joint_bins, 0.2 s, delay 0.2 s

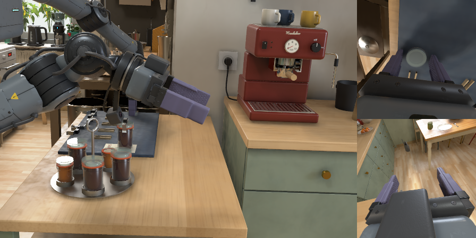R joints -8 22 -6 134 11 -59 16, 526 -291 1134, 93 -9 -36, -10 -100 1, 94. L joints 57 62 -120 25 -38 41 -102, 310 785 828, 0 0 -100, 0 -100 0, 63. Torso joints 514. Base. Camera 472 -960 1302, 2 96 -28, 100 -1 4

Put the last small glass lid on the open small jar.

128 128 128 128 128 128 128 255 128 128 128 128 128 129 128 156 128 128 128 128
